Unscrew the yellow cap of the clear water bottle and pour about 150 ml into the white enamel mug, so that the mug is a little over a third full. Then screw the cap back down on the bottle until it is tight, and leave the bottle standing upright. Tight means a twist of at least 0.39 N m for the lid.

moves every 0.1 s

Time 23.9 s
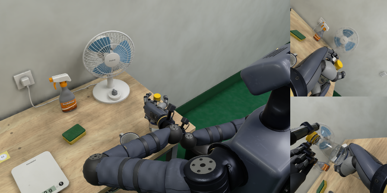C541 R503718474402497520520498598012t514528622i521560623m504549623r488555619l472592608e621718458 L513690472527509596596500473038t515487623i515415625m506454570r490458560l479461555e464676371

R500499497500489499500 L499499499501510500500i500505501r500501505
R500499496500483499500 L498499500501517500500t500497501m500502503r500501505
R500498495500478500500 L498499501500522500500r500500502
R500498494500471500500t504525492i500490497l501501499 L497499501500528500500m500500501r500500501
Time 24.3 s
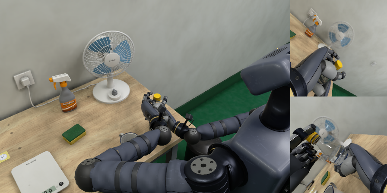C541 R503718471400497496497498600012t514528622i521560623m504549623r488555619l472592608e627713464 L513689471548508587588500452033t515486625i515420626m506457574r490460565l478461559e460671362

R501499494500469500500e520474528 L496499501500531500500
R502499496500475499500 L496500500500525500500r500500501
R502500497500482499500 L497501500500517500500
R502499497500486499500 L499499501500514500500
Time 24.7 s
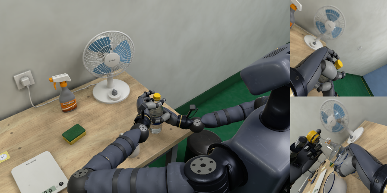C541 R503718467408497460460498592011t515528621i521560623m504549623r488554619l473592608e633705473 L513689471576508565565500424032t515486625i515420626m506456574r490460566l478461559e458670353

R502499497500487499500e502489510 L500499501500513501500
R502499498501487500500e497482516 L500500501500513501500
R502500498501485500500 L499501502499514500500e524555494
R502499498500483500500 L496502501499516500500
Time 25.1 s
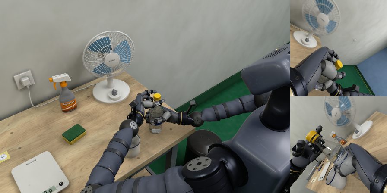C541 R504718465418497443443497582011t516528621i521560623m504549623r488554619l473592608e632698479 L513690471587509548548500412032t515486625i515420626m506456574r490460566l478461559e464687350

R502499498500481499500 L497500501500518500500
R503499497500479499500 L498498502501520500500
R504498496500474500500 L499498504501526500500
R505499496500469500500 L500499504500531500500
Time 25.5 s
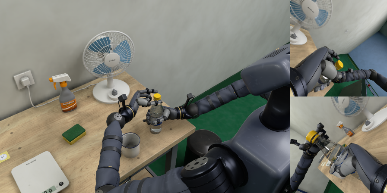C541 R507718463440497420420497560011t516528621i521560623m504549623r488554619l473592608e621681489 L513690471598509519519500402032t515486625i515420626m506456574r490460566l478461559e472697359

R505499497500470499500 L500498503500529500500
R505499498500474499500 L500499502500524500500
R504498497500481499500 L501499501500518500500
R503498497501487500500 L501499500500513500500
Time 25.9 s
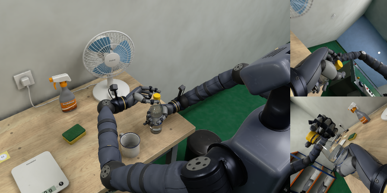C541 R510718462474497403403498526011t516528621i521560623m504549623r488554619l473592608e606673490 L512689471598508483483500402032t515486625i515420626m506456574r490460566l478461559e476692378

R502498498501493500500 L501499499500507501500
hold
L500500500500500500500
hold
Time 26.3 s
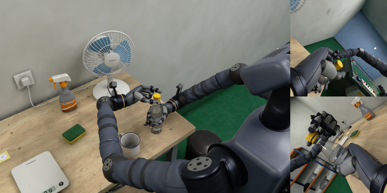C541 R511718461480498402402498520011t516528621i521560623m504549623r488554619l473592608e603673489 L512689471597509477477500403032t515486625i515420626m506456574r490460566l478461559e477690381

hold
hold
hold
hold
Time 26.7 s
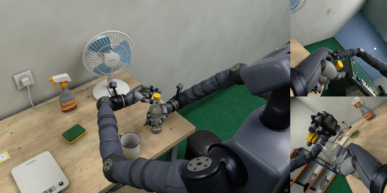C541 R511718461480497402402498520011t516528621i521560623m504549623r488554619l473592608e603673489 L512689471597509477477500403032t515486625i515420626m506456574r490460566l478461559e477690381

R500499500501500500500
L501500500
hold
hold
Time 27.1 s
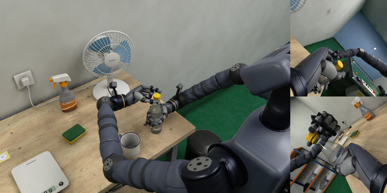C541 R511718462480498402402498520011t516528621i521560623m504549623r488554619l473592608e603673489 L513690471597509477477500403032t515486625i515420626m506456574r490460566l478461559e477690382

L500500499t500499500i500501500
L499500498t500498500i500503500
L498499498t500492499i500508499m500500499r500500498l501499499
Lt500495500i500505500m500500501r499500500l501500501
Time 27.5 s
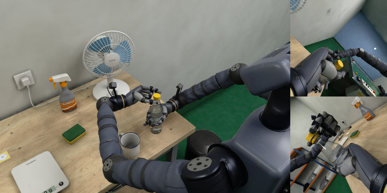C541 R511718462480498402402498520011t516528621i521560623m504549623r488554619l473592608e603673489 L512690471597509477477500403028t515483625i515424626m506456574r490460566l479461559e477690381

Lt500496500i500505500r500500501
L500500499t500497500i500504500m500500501r500500501l500500501
Lt500496500i500505500
Lt500496500i500505500
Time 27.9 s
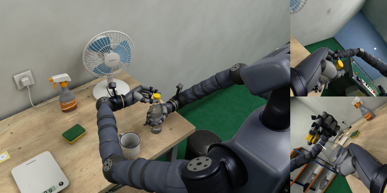C541 R511718462480498402402498520011t515528621i521560623m504549623r488554619l473592608e603673489 L512690471597509477477500403020t515478624i515429626m506457575r490460566l479461560e477690381

Lt500496500i499500500
Lt500496500i500499500
Rt502524493i500491498m500496498l499501500 Lt500496500
Lt500496500
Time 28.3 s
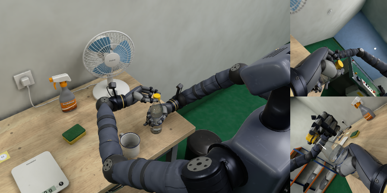C541 R511718461480498402402498520011t515528622i521560623m504549623r488554619l472592608e603673489 L512690471597509477477500403016t515473624i515428626m506457575r490460566l479461560e477690381

Lt500496500
Rr500499500l500502499 Lt500495500
Lt500495499i500508499m500500499r500500499
Lt501488496i502516496m500500497r500500497l500500498
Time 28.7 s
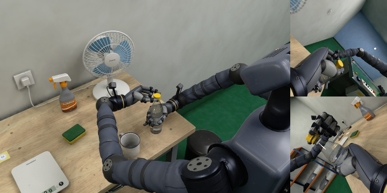C541 R511718462480498402402498520012t515528622i521561623m504549623r488555620l472593608e603673489 L512690471597509477477500403013t516471625i515428626m506457574r490460566l479461560e477690381

Lt502481493i503523493l501500497
Lt502480493i503522493m500500497r500500497
Lt501479493m500500497r500500497l501499497
Ri499489497r500498500l501501500 Lm500500497r500500497
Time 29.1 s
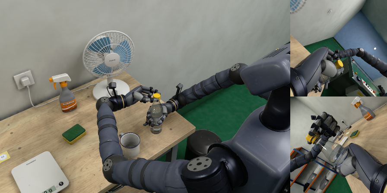C541 R511718462480498402402498520012t515528622i521561623m504549623r488555620l472593608e603673489 L512690471597509477477500403011t516470624i516431625m506456571r490460563l479461556e477690381

Lm500500497r500500497l500500498
Lt502480493m500500497r500500497l500500498
Rt502526492i500487496m501494496r501495497l500499500
R500499499500501501500t502523494i500489497m500495497l500494502 L500499500500499500500t502479493i502521494m500500497r500499497l500499498
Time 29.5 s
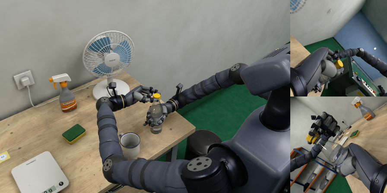C541 R511718462480498402402498520011t515528622i521561623m504549622r488554620l472593608e603673489 L512690471597509477477500403011t515470624i516431625m506456567r490460559l479460554e477690381

R498499499499505502500t501518496i500492498m500496498r501496498 L500499499500495500500
R497499498499510502500t501515497i500494499m500498499r500499500 L499500498500490500500i503522493m500500497l500499498e492505479
R496499499500517502500t501514497i500495499m500499500l501502499 L500500497500484500500
R496499500500523502500t501513497i500496499m500500501 L500500496500479500500m500499498r500499499l500499499
